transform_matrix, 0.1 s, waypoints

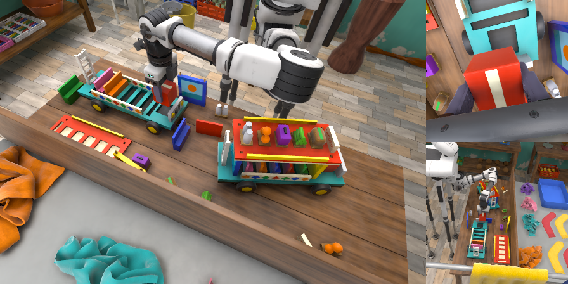R 494 -279 171, 0 0 -100, -100 8 0, 57. Base. Camera 994 21 721, -55 -13 -82, -32 94 6
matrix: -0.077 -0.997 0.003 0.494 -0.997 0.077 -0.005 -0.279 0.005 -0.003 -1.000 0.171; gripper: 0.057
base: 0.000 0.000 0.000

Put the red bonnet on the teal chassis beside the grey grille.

matrix: -0.096 -0.995 -0.005 0.478 -0.995 0.096 0.001 -0.295 -0.001 0.005 -1.000 0.151; gripper: 0.047
